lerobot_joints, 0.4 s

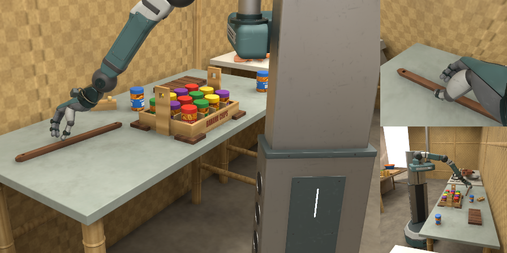R joints -77 91 53 -9 41, 192 718 44, -33 32 -89, 70 72 0, 32, tips 15 25 124, 21 71 125, 4 73 125. Torso joints 829. Base. Camera -1075 340 572, 93 -3 -37, -3 -100 -1
{"j1.pos": -77.0, "j2.pos": 91.1, "j3.pos": 53.2, "j4.pos": -9.0, "j5.pos": 40.5, "grip.pos": 33, "thumb_x.pos": 15.3, "thumb_y.pos": 25.1, "thumb_z.pos": 123.6, "index_x.pos": 21.0, "index_y.pos": 71.1, "index_z.pos": 124.8, "middle_x.pos": 4.0, "middle_y.pos": 72.8, "middle_z.pos": 124.8, "t1.pos": 829.4, "forward.pos": 0.0, "left.pos": 0.0, "turn_left.pos": 0.0}

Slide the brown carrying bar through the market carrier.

{"j1.pos": -76.9, "j2.pos": 95.2, "j3.pos": 48.3, "j4.pos": -8.3, "j5.pos": 40.5, "grip.pos": 37, "thumb_x.pos": 15.3, "thumb_y.pos": 21.2, "thumb_z.pos": 124.6, "index_x.pos": 21.0, "index_y.pos": 72.1, "index_z.pos": 125.8, "middle_x.pos": 4.0, "middle_y.pos": 71.8, "middle_z.pos": 125.8, "t1.pos": 829.5, "forward.pos": -0.1, "left.pos": 0.0, "turn_left.pos": 0.0}
